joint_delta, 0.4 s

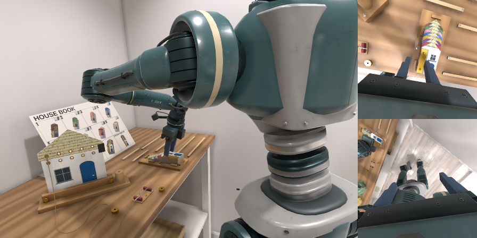R joints -16 142 65 120 -30 88 -112, 251 -131 477, 0 0 -100, 0 -100 0, 110. L joints 79 38 -106 110 -120 80 -56, 427 176 79, 19 20 -96, 70 -71 0, 36. Torso joints 477. Base. Camera -331 387 438, 91 -31 -27, -34 -94 -5

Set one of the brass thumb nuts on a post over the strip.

R500500500501499499500500 L473640476628491445488500 B500500500
